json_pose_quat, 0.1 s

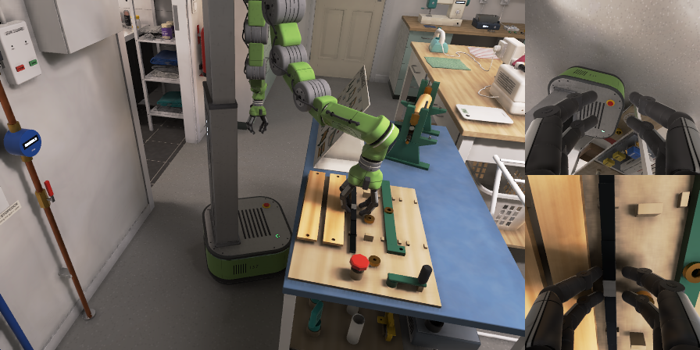R 202 -685 892, -7 3 -100, 91 -42 -8, 24, tips 19 -20 146, 18 20 146, -18 20 147, -18 -20 147. L 134 388 604, -6 -20 -98, 98 19 -10, 40, tips 18 28 147, 18 -27 147, -18 -27 147, -18 27 147. Base. Camera -276 -1438 1574, 20 80 -56, 97 -22 3
{"right": {"position": [0.202, -0.685, 0.892], "rotation": [0.032, -0.842, -0.538, 0.021], "gripper": 0.024, "thumb": [0.019, -0.020, 0.146], "index": [0.018, 0.020, 0.146], "middle": [-0.018, 0.020, 0.147], "ring": [-0.018, -0.020, 0.147]}, "left": {"position": [0.134, 0.388, 0.604], "rotation": [0.040, 0.630, 0.770, -0.096], "gripper": 0.040, "thumb": [0.018, 0.028, 0.147], "index": [0.018, -0.027, 0.147], "middle": [-0.018, -0.027, 0.147], "ring": [-0.018, 0.027, 0.147]}, "base": [0.000, 0.000, 0.000]}

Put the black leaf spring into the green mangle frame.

{"right": {"gripper": 0.019, "thumb": [0.019, -0.016, 0.146], "index": [0.018, 0.017, 0.146], "middle": [-0.018, 0.016, 0.147], "ring": [-0.018, -0.016, 0.147]}, "left": {"thumb": [0.018, 0.029, 0.147], "index": [0.018, -0.028, 0.147], "middle": [-0.018, -0.028, 0.147], "ring": [-0.018, 0.028, 0.147]}}
